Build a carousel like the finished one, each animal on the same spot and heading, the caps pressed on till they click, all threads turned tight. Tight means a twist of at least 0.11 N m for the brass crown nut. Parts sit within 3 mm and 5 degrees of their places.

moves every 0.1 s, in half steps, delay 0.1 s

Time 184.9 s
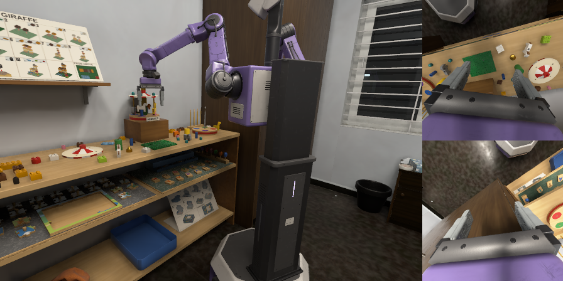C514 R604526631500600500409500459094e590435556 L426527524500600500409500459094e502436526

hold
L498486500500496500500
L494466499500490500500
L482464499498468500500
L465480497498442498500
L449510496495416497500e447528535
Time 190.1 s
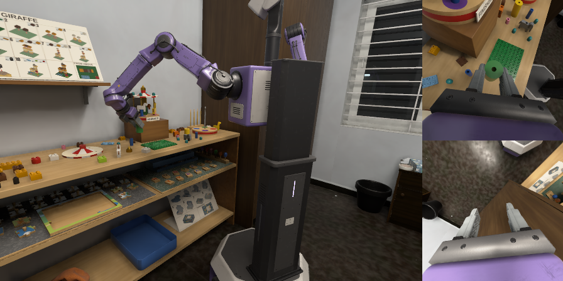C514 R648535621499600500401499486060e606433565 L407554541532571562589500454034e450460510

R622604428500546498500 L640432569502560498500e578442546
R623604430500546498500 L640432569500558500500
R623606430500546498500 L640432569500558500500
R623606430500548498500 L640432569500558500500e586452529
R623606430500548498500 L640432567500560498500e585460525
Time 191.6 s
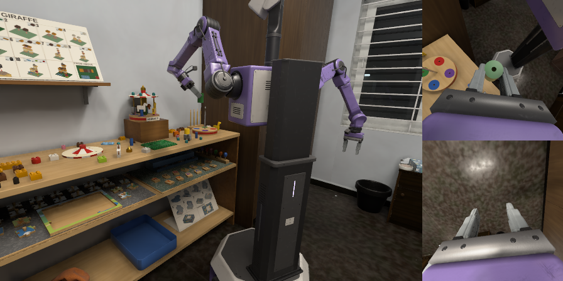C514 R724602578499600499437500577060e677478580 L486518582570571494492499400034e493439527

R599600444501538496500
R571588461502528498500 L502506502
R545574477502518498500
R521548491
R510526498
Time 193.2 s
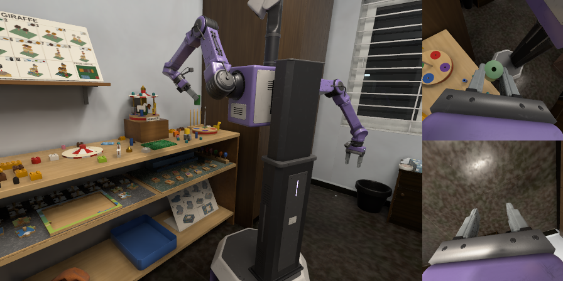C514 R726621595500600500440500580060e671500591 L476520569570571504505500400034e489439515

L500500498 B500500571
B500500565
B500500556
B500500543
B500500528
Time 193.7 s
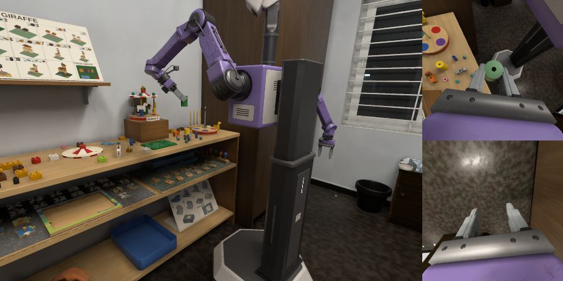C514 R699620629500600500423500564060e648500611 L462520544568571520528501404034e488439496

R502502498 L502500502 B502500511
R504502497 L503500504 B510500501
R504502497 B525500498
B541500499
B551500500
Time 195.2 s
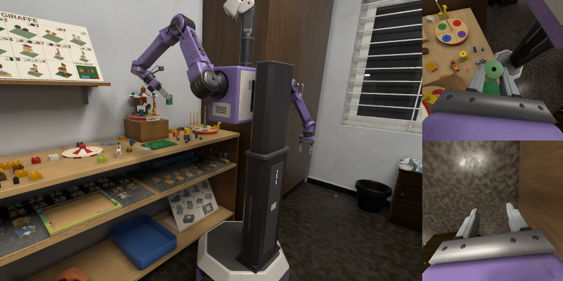C514 R682620643500600500426500567060e634500625 L442520570569571517524500403034e465439523

R504500497 B500500435
L502500500 B500500428
B500500423
L500500502 B500500420
R500500500 B500500419
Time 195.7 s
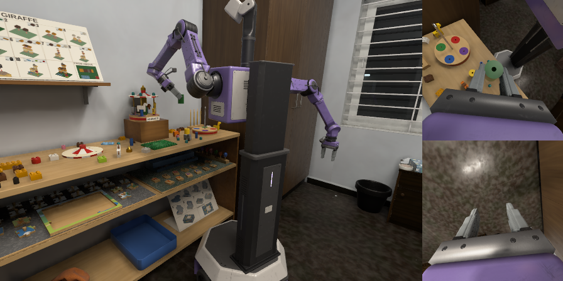C514 R709620605500600500445500583060e658501599 L458520595571571499499500400034e469440545

B500500419
B500500421
B500500426
B500500433
B500500440
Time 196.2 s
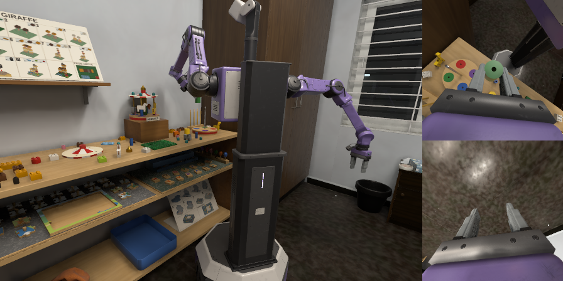C514 R727621557500600500471500596060e676501566 L483520617568571479471500404034e479440565

B500500449
B500500460
R498498502 L498500498 B500500472
Le506502501 B500500483
R499498506 L496500499
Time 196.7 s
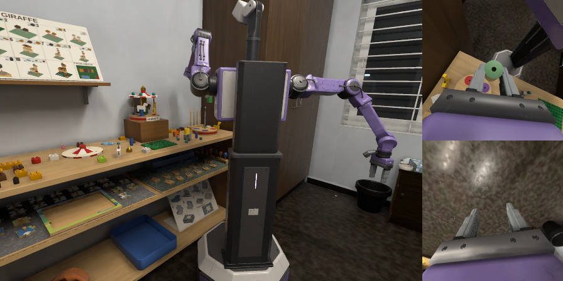C514 R730621529500600500486500599060e681500548 L498520626564571469457500410034e486440574

hold
hold
L498500500
hold
hold
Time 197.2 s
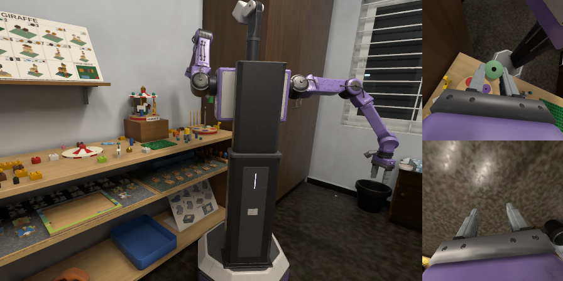C514 R730620529500600500486500599060e681500548 L498520626564571469456500410034e486440574

L500476500500506500500
L498456500500516500500
L496452503500544500500
L493466505500572500500e484528539
L487486510500596500500e494548562
L484502515498608500500e505558570
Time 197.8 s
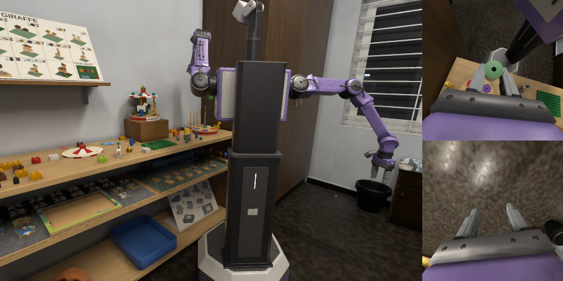C514 R730620529500600500486500599060e681500548 L498514626553571454434500425034e483443578

L480508517498612500500e518560566
L481510519500614500500
L479510522500616500500
L480512525500616500500
L478512530500616500500
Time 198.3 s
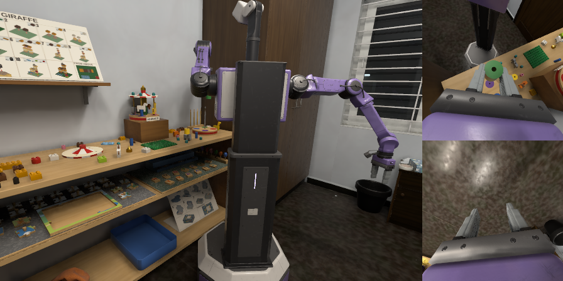C514 R730620529500600500486500599060e681500548 L494515630504571430400500495034e489453589

L479512534500616500500
L481510535500616500500
L482510537500616500500
L484510541500616500500e468480487
L487512545500616500500e445478486
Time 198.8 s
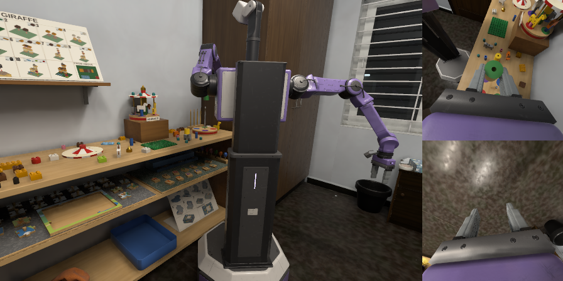C514 R730620529500600500486500599060e681500548 L490518637451571449428500569034e492453589

L489520546500610500500e430486491
L493530544502600500500
L497542533502574500500
L499548520502546500500
L500538510
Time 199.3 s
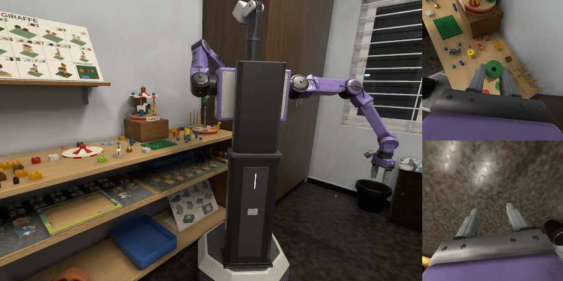C514 R730620529500600500486500599060e681500548 L488523645430571491488501599034e480452588

hold
hold
hold
hold
hold
hold
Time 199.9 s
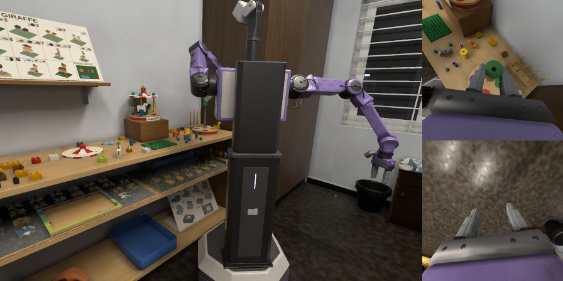C514 R730620529500600500486500599060e681500548 L488527646430571495494500600034e479453589

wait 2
L500502498
L500506498
L500510500
L500514500
L500514500
L500516500
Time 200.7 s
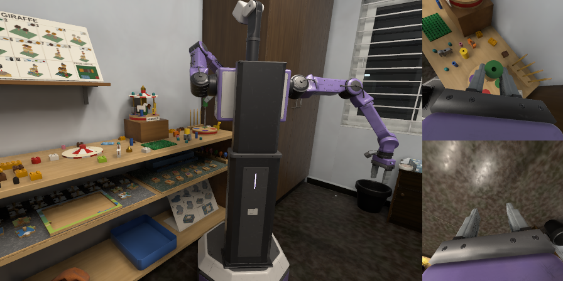C514 R730620529500600500486500599060e681500548 L488529646429571495493500600034e479454589

L500512500
hold
hold
hold
hold
L500524498e496514511
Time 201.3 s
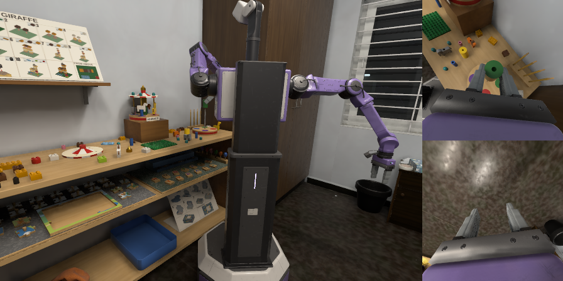C514 R730620529500600500486500599060e681500548 L488531646429571495493500600034e479455590

L500552500e497526521
L500586500e501542530
L500610500e506556538
L500624500e508564539
L500628500e508572541
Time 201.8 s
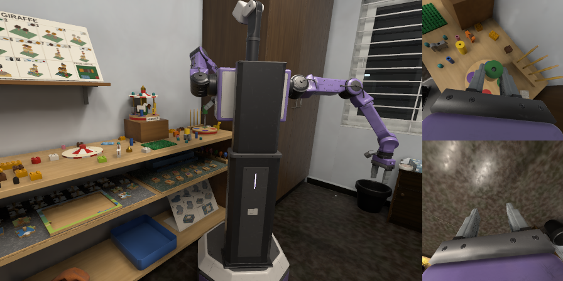C514 R730620529500600500486500599060e681500548 L488547646429570495493501600034e480463596

L500620500e510570537
L500608498e511566531
L500586498e510554523
L500560500
L500534500
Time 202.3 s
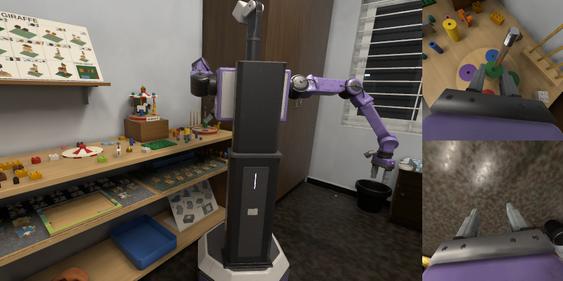C514 R730620529500600500486500599060e681500548 L488568646429571495493500600034e482476602

L500516500500500500514
hold
hold
hold
hold
hold
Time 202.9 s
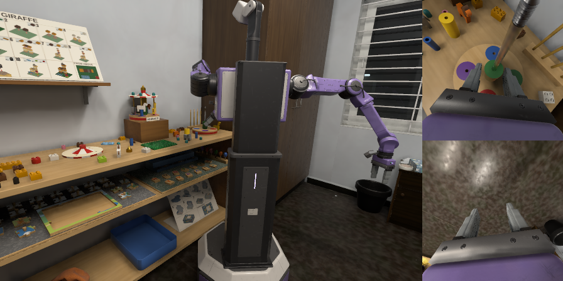C514 R730620529500600500486500599060e681500548 L488570646429570495493501600048e482477602

L500478500
L500452500
L500416500e486446478
L500388498e483432468
L500362498e481420458
L497346496e484414450
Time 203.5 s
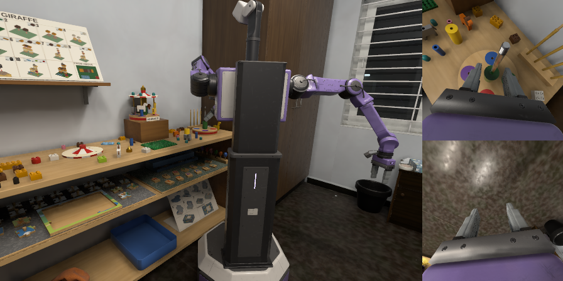C514 R730620529500600500486500599060e681500548 L488557646429571495493500600048e480467598

L490340487500494498500e481412442
L480344473501486494500e471412434
L457362448502474488500e453416422
L440392424503464483500e436426415
L425462409503456479500e419452426
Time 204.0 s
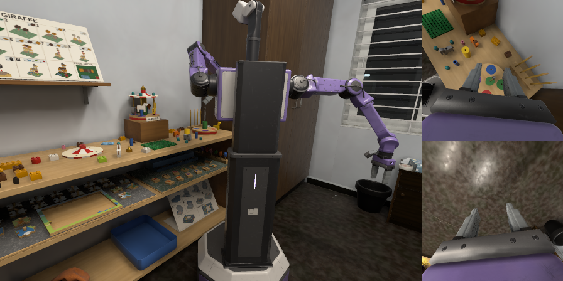C514 R730621529500600500486500599060e681500548 L484526641433574491485499599048e472449584

L422532403505452479508e408482446
L425590407505452479500e403510465
L429618412507454481500e403528475
L432630416507456483500e404540479
L437632419507458483500e406546478
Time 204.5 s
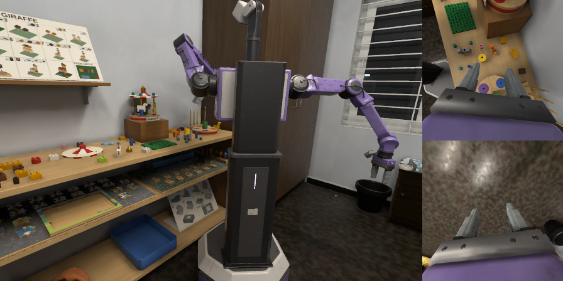C514 R730620529500600500486500599060e681500548 L469535622450583476455499589056e453450575

L446632429508466485500e419552488
L459626446506474489500e438554502
L475608468505484493500e462550514
L487584484e481540519
L495552493e492526515
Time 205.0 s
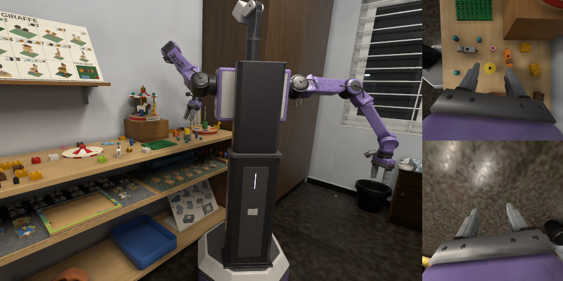C514 R730620529500600500486500599060e681500548 L460561610463588470438500578056e441460575

hold
hold
hold
hold
hold
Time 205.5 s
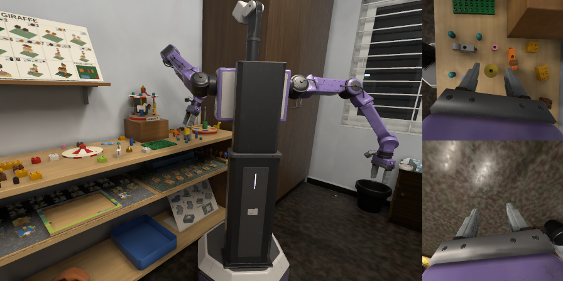C514 R730620529500600500486500599060e681500548 L460565610463588471437500578056e441461576

L500514500500498500500
L500528498
L500544498
L500552498
L500552500
L500544500e499528520
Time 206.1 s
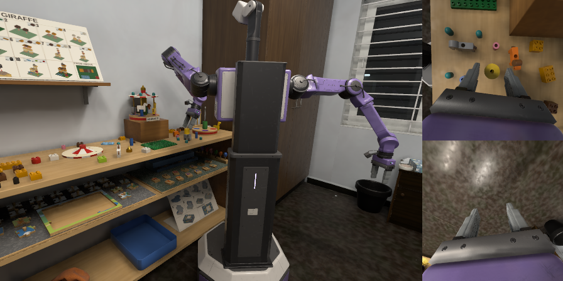C514 R730620529500600500486500599060e681500548 L460572609463588470437500577056e442465580

L500528500
hold
hold
hold
hold
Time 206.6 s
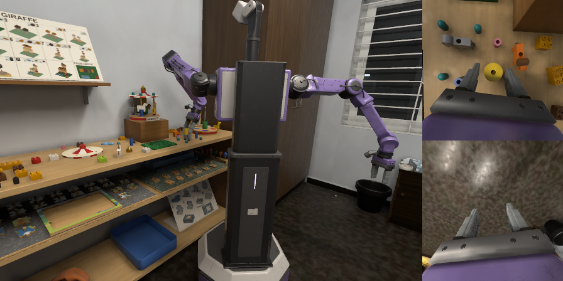C514 R730620529500600500486500599060e681500548 L460577609463588470437500577056e442468582

L500500500500500500460
L500500500500500500460
L500500500500500500460
L500500500500500500490
L500488500500502500490
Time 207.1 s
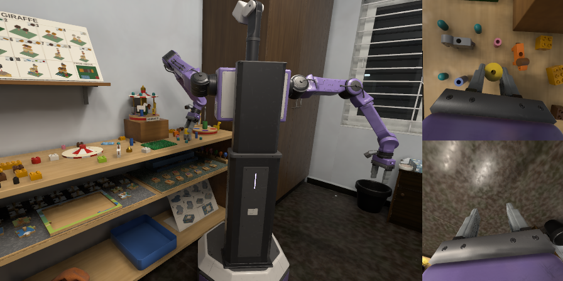C514 R730620529500600500486500599060e681500548 L460577609463588470437500577034e442468582

L502468502500502500490
L508438511
L520412523e510456476
L533392541500502500500e524452482
L547384557500504500500e540452494
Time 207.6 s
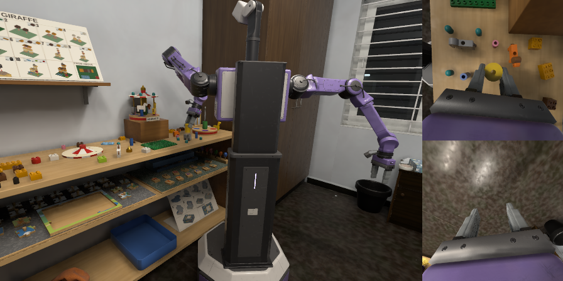C514 R730620529500600500486500599060e681500548 L462565613463588471438500578034e443461578

L558382570500506500500e555454503
L563382577498506500500e565460512
L565382579500506500500e569466515
L565382581500506500500e572470517
L565382581500506500500e576474518
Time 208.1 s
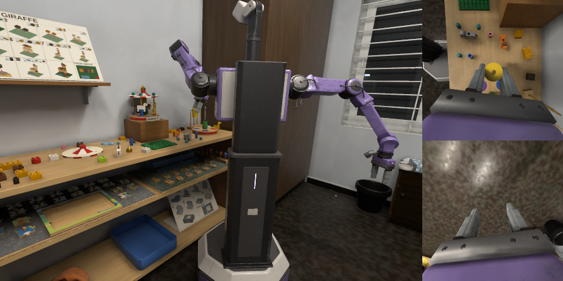C514 R730620529500600500486500599060e681500548 L474540628462588472441500581034e455453580

L567384581500506500500e580480522
L565402577500506500500e579492528
L562436573500506500500
L548480559
L528518538500504500500
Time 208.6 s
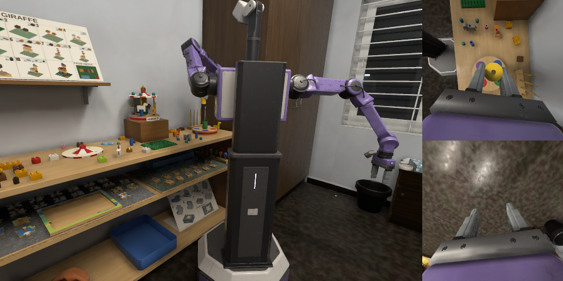C514 R730621529500600500486500599060e681500548 L487523643461588473444500583034e471452586

L511532519
L503526504
hold
L500504498
hold
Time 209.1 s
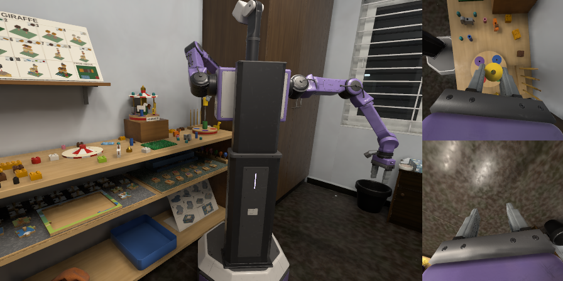C514 R730620529500600500486500599060e681500548 L489527645461588474445500583034e473454589

hold
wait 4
L500502500
L498506498
L498510498
L498514498
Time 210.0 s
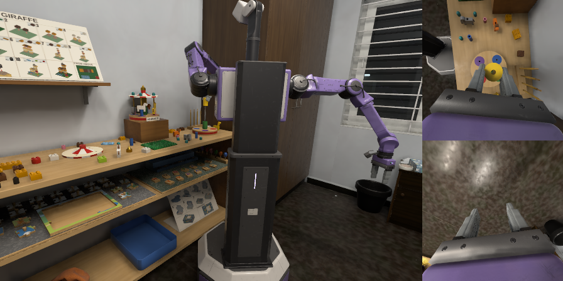C514 R730620529500600500486500599060e681500548 L489528645461588474445500583034e472454589

L500514500
L500514500
L500512500
hold
hold
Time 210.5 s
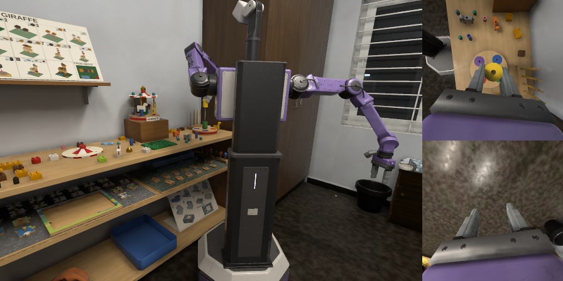C514 R730620529500600500486500599060e681500548 L488530645461588474445500583034e472455590

hold
hold
L500520500
L500546500
L500578500e494534523
L500606502e491548530
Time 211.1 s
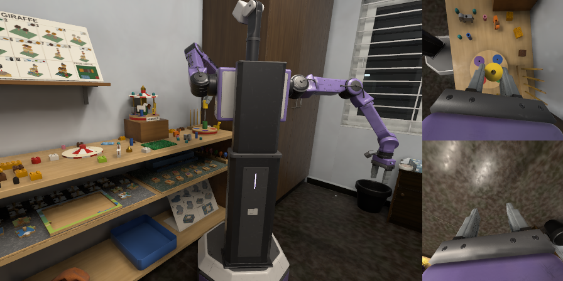C514 R730620528500600500486500599060e681500548 L489532645460588474445499583035e473457591

L496628503
L498604502
L500574498
L502550498
L500530502
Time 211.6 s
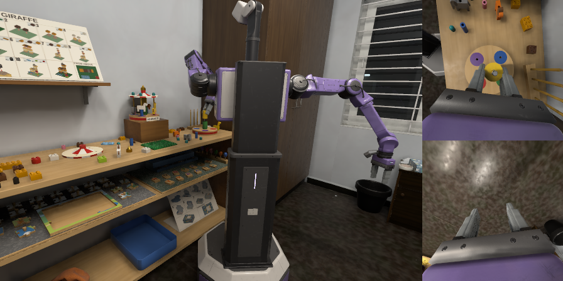C514 R730620529500600500486500599060e681500548 L488553645461588474445500583034e472466596

L500516502500500500514
hold
hold
hold
hold
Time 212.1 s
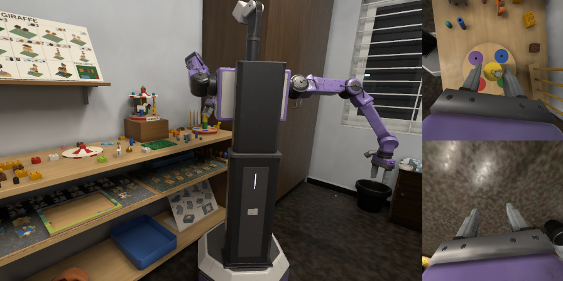C514 R730620529500600500486500599060e681500548 L489556646460588474445500583048e472467597

hold
L498478500
L500452498
L500414498e492460475
L496386501500500498500e491452467
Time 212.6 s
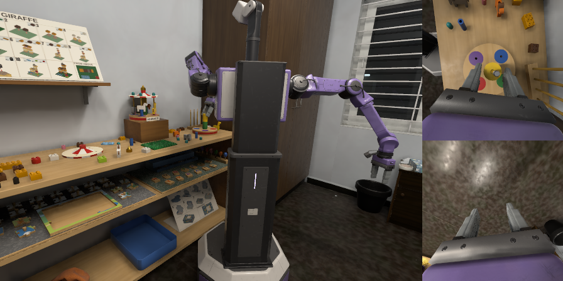C514 R730620529500600500486500599060e681500548 L488552646460588474445500583048e472464595

L482368517505500493500e480452463
L461368538510496484500e468462465
L434396569518494473500e445488474
L409432593523492464500e431516489
L394480610528490459500e424546504
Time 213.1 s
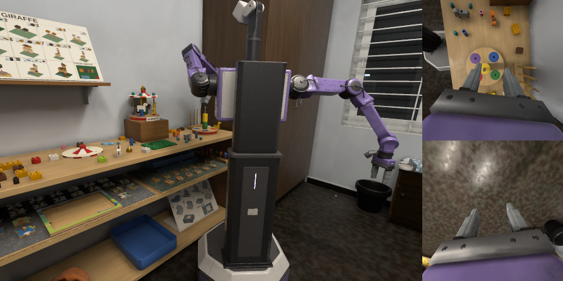C514 R730621529500600500486500599060e681500548 L482527652470593479443500582048e464458589

L388518615530488457476
L399554605531490463500
L416580586526492470500
L446586557519496481500
L469578533
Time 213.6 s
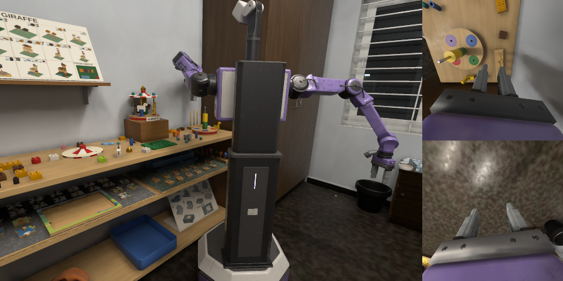C514 R730620529500600500486500599060e681500548 L462533673497600496438501578024e453472592

L488552514505498495500
hold
hold
hold
hold
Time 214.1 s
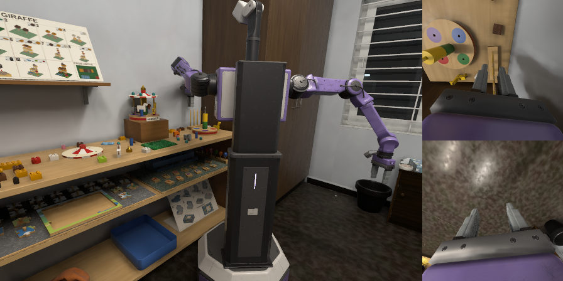C514 R730620529500600500486500599060e681500548 L460542676500600500437501578024e452475593

hold
L498520500
L498538498
L498560498
L498568498
L500568498
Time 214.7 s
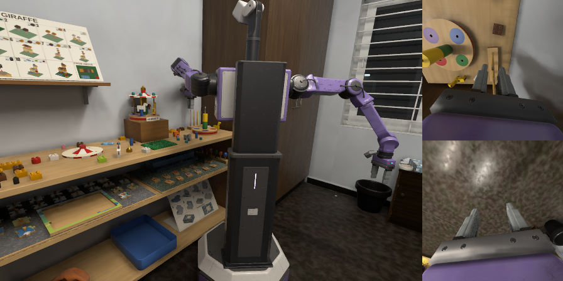C514 R730620529500600500486500599060e681500548 L460548675500600500437500578024e452477594

L500558500
L500538500
L500520500
hold
hold
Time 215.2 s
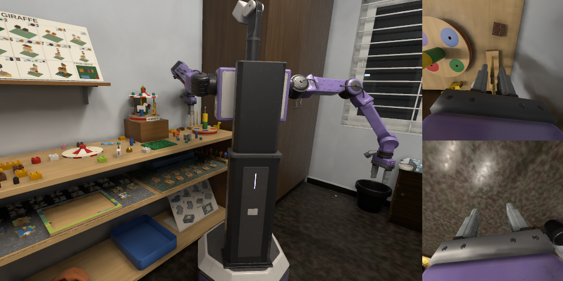C514 R730620529500600500486500599060e681500548 L460557675500600500437500578024e452480595

hold
L500500500502500502476
hold
hold
L500500500500500500500
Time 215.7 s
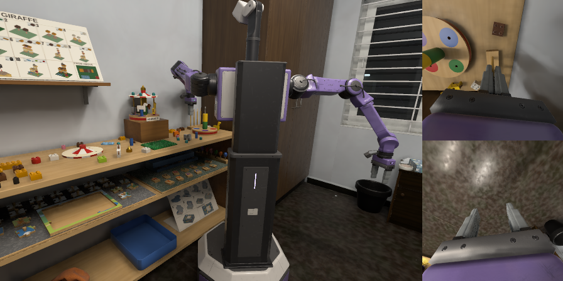C514 R730620529500600500486500599060e681500548 L460557675500600501437499578006e451480595

L500496500
L500480500e496500499
L502460498
L515436492500502500500
L533422481
L573432462500506500500
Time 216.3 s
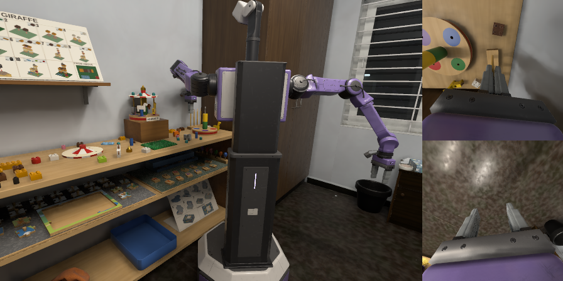C514 R730620529500600500486500599060e681500548 L461551675500600501437500578006e451476593

L609450444498508500500
L627472433498510498500e508446476
L625486434498510498500e511458482
L595510449
L561528466
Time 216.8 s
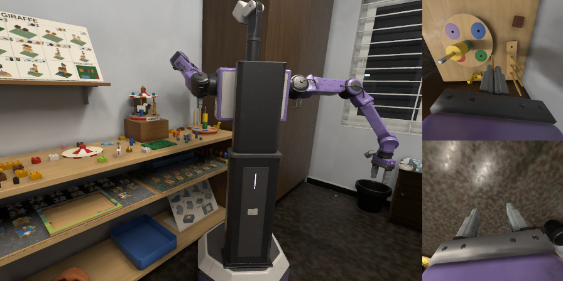C514 R730621529500600500486500599060e681500548 L482542664500600500442499581006e452466588

L530530483500502498500
hold
L504508499500502500500
L500502500
hold
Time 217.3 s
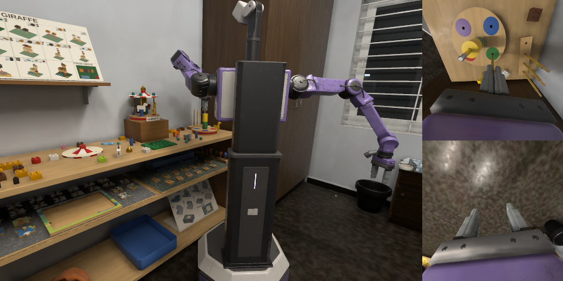C514 R730620529500600500486500599060e681500548 L488546661500600500443500582006e453466589

hold
hold
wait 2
L500502498
L500506498
L498510498
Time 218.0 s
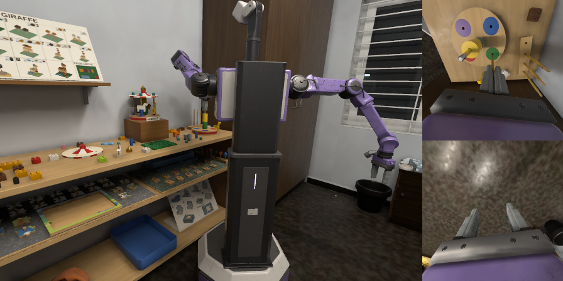C514 R730620529500600500486500599060e681500548 L488547661500600500443500582006e453466589

L498514500
L498514500
L500514500
L500514500
L500514500
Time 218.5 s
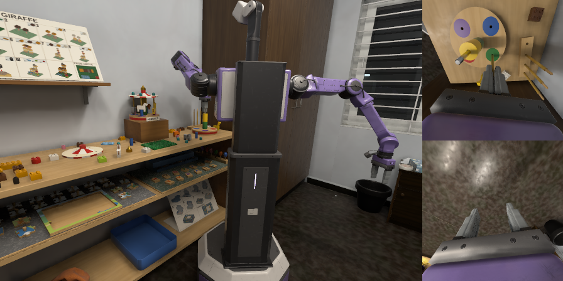C514 R730620529500600500486500599060e681500548 L487550661500600500443500582006e453467590

L500514500
L500514500
L500514500
L500514500
L500510500
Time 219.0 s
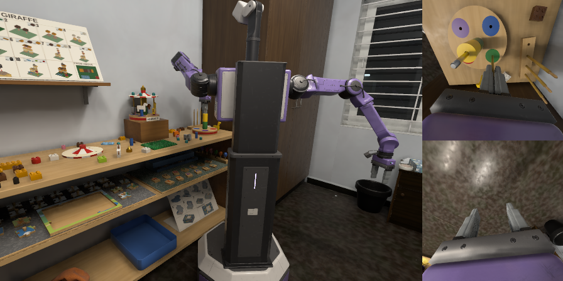C514 R730620529500600500486500599060e681500548 L487553661500600500443500582006e453468590

hold
hold
hold
L500508500
L500516500
L498520500
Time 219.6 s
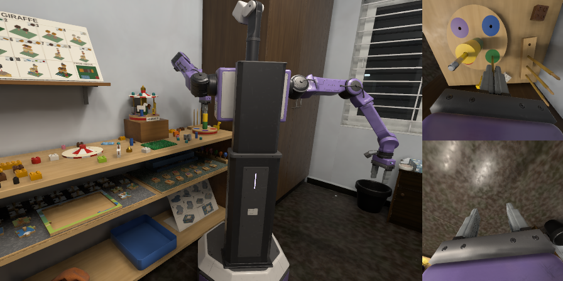C514 R730620529500600500486500599060e681500548 L488554661500600500443500582006e453469591

L498520500
L498514500
L500508500500500500513
hold
hold
